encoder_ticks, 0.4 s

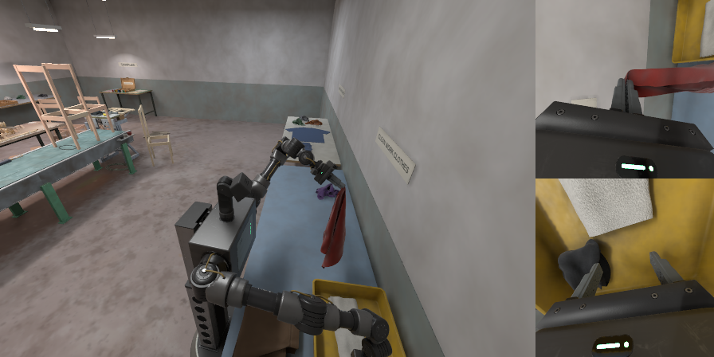R joints 90 5 -132 31 -66 35 29, 690 -253 81, -1 0 -100, 100 9 -1, 84. L joints 148 47 -94 117 -67 0 -121, 533 219 638, 85 -32 -43, -40 15 -90, 2. Torso joints 753. Base. Camera 395 -712 1180, -19 84 -50, 97 23 2
3069,2102,550,2401,1300,2447,2375,84,3734,2582,977,3374,1282,2051,675,2,753,0,0,2048

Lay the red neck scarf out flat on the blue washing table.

3090,2239,732,2708,1257,2216,2483,49,3734,2583,977,3374,1282,2051,674,1,753,0,0,2048
